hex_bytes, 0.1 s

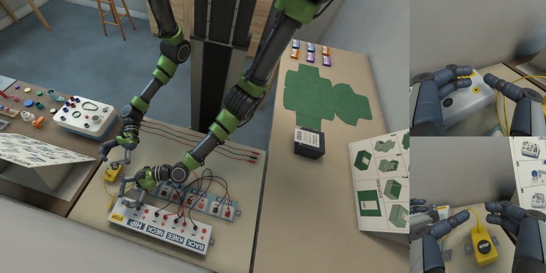R -339 699 294, -52 7 -85, -85 -4 52, 25, tips 0 -22 130, 12 20 131, -12 20 131. L -261 723 159, -72 16 -68, -68 3 73, 18, tips 0 18 130, 12 -17 131, -12 -17 131. Base. Camera 810, 5 85 52, 100 -6 0

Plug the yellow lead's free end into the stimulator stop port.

82A7F381783781A7E5CBE80080080080080080080080080088D7AE7587F58407E0DD0800800800800800800800800800800800800
